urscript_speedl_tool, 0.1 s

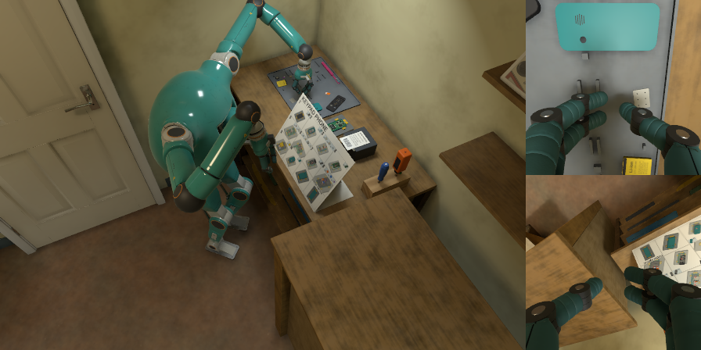R -8 1040 779, 25 97 -6, 9 4 100, 22, tips 0 -20 145, 12 19 146, -12 19 147. L 156 1389 1503, -1 100 0, -94 -1 -33, 12, tips 0 15 145, 12 -14 147, -12 -14 146. Base. Camera 2275, -2 82 58, 100 3 0

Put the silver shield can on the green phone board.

speedl(in_tool([0.000, 0.000, 0.000, 0.00, 0.00, 0.00]), a=5) # right
rq_move(210) # right
set_thumb([0.000, 0.000, 0.000]) # right
set_index([0.000, 0.000, 0.000]) # right
set_middle([0.000, 0.000, 0.000]) # right
speedl(in_tool([0.000, 0.000, 0.000, 0.00, 0.00, 0.00]), a=5) # left
rq_move(231) # left
set_thumb([0.000, 0.000, 0.000]) # left
set_index([0.000, 0.000, 0.000]) # left
set_middle([0.000, 0.000, 0.000]) # left
set_base([0.054, -0.078, 0.21])
